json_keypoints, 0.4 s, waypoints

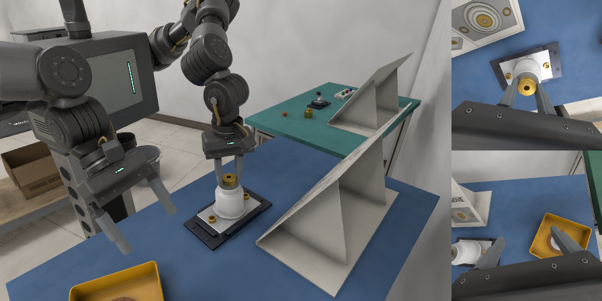R 541 -265 168, 60 -1 -80, -1 -100 0, 94. L 552 -23 124, 0 0 -100, -68 -74 0, 35. Base. Camera 842 -475 510, -48 72 -50, 84 54 -3
{"right": {"points": [468.9, -264.2, 263.2, 542.0, -208.2, 167.5, 541.0, -322.3, 167.9]}, "left": {"points": [551.8, -23.7, 244.0, 532.9, -43.6, 123.9, 570.2, -3.0, 124.0]}, "base": [0.0, 0.0, 0.000]}

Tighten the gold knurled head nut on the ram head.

{"right": {"points": [469.3, -264.5, 262.9, 542.4, -208.5, 167.1, 541.4, -322.5, 167.5]}, "left": {"points": [551.6, -24.7, 243.7, 529.2, -21.5, 123.7, 574.4, -27.0, 123.7]}}
